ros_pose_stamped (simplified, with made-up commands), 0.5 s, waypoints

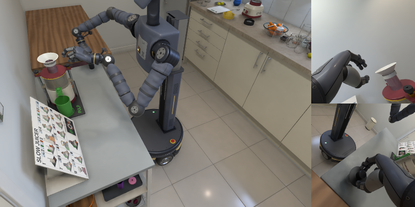R 383 -463 825, 0 0 -100, -27 96 0, 36, tips 15 21 124, 24 73 126, 6 72 125, -10 40 66, -21 39 59. L 547 -44 1113, 82 -38 -42, -42 9 -90, 24, tips 15 -27 124, 24 -67 125, 6 -66 125, -10 -41 65, -22 -39 58. Base. Camera 560 1033 1718, -34 -63 -69, -90 44 4
right_pose: {position: {x: 0.3825, y: -0.4628, z: 0.8254}, orientation: {x: 0.136, y: -0.991, z: 0.001, w: 0.001}}
right_gripper: {position: 0.0363}
right_thumb: {thumb_x: 0.0150, thumb_y: 0.0211, thumb_z: 0.1243}
right_index: {index_x: 0.0237, index_y: 0.0726, index_z: 0.1257}
right_middle: {middle_x: 0.0064, middle_y: 0.0722, middle_z: 0.1254}
right_ring: {ring_x: -0.0099, ring_y: 0.0404, ring_z: 0.0657}
right_little: {little_x: -0.0214, little_y: 0.0392, little_z: 0.0594}
left_pose: {position: {x: 0.5473, y: -0.0441, z: 1.1133}, orientation: {x: -0.488, y: 0.689, z: -0.464, w: 0.269}}
left_gripper: {position: 0.0242}
left_thumb: {thumb_x: 0.0148, thumb_y: -0.0271, thumb_z: 0.1240}
left_index: {index_x: 0.0237, index_y: -0.0666, index_z: 0.1249}
left_middle: {middle_x: 0.0063, middle_y: -0.0661, middle_z: 0.1250}
left_ring: {ring_x: -0.0098, ring_y: -0.0408, ring_z: 0.0646}
left_little: {little_x: -0.0216, little_y: -0.0394, little_z: 0.0583}
base: {forward: 0.0000, left: 0.0000, turn_left: 0.000}

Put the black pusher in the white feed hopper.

right_pose: {position: {x: 0.3824, y: -0.4632, z: 0.8257}, orientation: {x: 0.136, y: -0.991, z: 0.001, w: 0.001}}
right_gripper: {position: 0.0358}
right_thumb: {thumb_x: 0.0151, thumb_y: 0.0213, thumb_z: 0.1248}
right_index: {index_x: 0.0237, index_y: 0.0718, index_z: 0.1252}
right_middle: {middle_x: 0.0063, middle_y: 0.0724, middle_z: 0.1251}
right_ring: {ring_x: -0.0099, ring_y: 0.0404, ring_z: 0.0653}
right_little: {little_x: -0.0215, little_y: 0.0396, little_z: 0.0591}
left_pose: {position: {x: 0.4920, y: 0.0594, z: 1.1215}, orientation: {x: -0.463, y: 0.656, z: -0.517, w: 0.298}}
left_thumb: {thumb_x: 0.0147, thumb_y: -0.0272, thumb_z: 0.1240}
left_index: {index_x: 0.0234, index_y: -0.0666, index_z: 0.1249}
left_middle: {middle_x: 0.0071, middle_y: -0.0662, middle_z: 0.1252}
left_ring: {ring_x: -0.0098, ring_y: -0.0398, ring_z: 0.0663}
left_little: {little_x: -0.0208, little_y: -0.0394, little_z: 0.0596}
base: {forward: 0.0001, left: 0.0000, turn_left: 0.000}
